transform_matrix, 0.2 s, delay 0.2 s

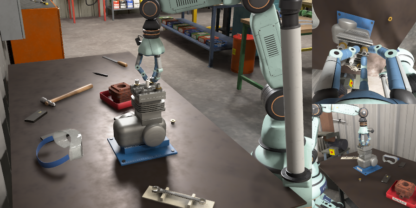R 417 97 267, 0 0 -100, -91 -41 0, 25, tips 0 -20 147, 18 10 146, -18 10 146. Base. Camera -22 1242 711, 32 -86 -41, -94 -34 0
matrix: 0.414 -0.910 0.000 0.417 -0.910 -0.414 0.000 0.097 0.000 0.000 -1.000 0.267; gripper: 0.025; thumb: 0.000 -0.020 0.147; index: 0.018 0.010 0.146; middle: -0.018 0.010 0.146
base: 0.000 0.000 0.000

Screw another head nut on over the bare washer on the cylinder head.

matrix: 0.928 -0.372 0.000 0.417 -0.372 -0.928 0.000 0.097 0.000 0.000 -1.000 0.272; gripper: 0.026; index: 0.018 0.011 0.147
